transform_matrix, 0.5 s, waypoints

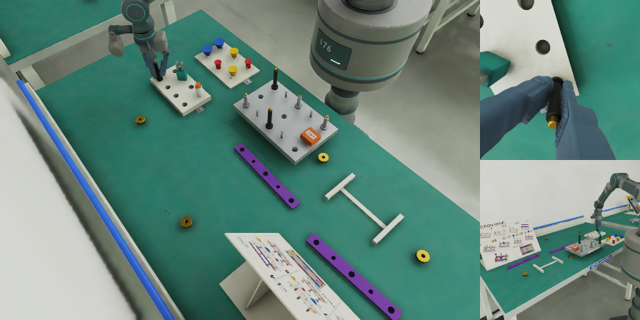R 657 -324 867, 1 0 -100, 83 -55 1, 11. Base. Camera 942 549 1652, -31 -45 -84, -79 61 -3
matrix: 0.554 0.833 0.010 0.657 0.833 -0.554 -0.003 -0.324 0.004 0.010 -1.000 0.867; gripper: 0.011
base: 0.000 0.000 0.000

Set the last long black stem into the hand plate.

matrix: 0.547 0.837 0.009 0.657 0.837 -0.547 -0.001 -0.322 0.004 0.008 -1.000 0.891; gripper: 0.000
